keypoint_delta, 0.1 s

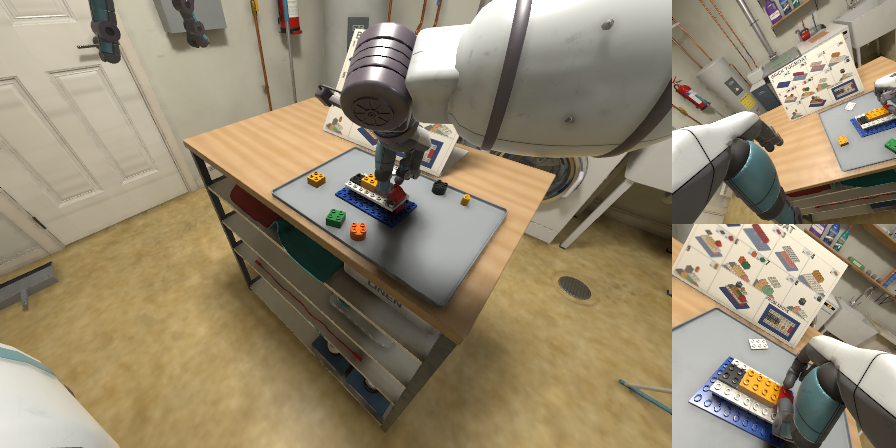R 119 302 424, 0 100 1, 72 0 70, 7, tips 24 39 133, 27 78 135, 9 55 79. L -267 61 466, 0 100 0, -48 0 -88, 119, tips 21 14 152, 30 -130 154, 6 -130 154. Camera 361, 0 69 73, 100 0 0

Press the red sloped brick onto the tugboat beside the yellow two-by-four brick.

R500503500506500505496500495t501508496i501493497m500500500 L500500500
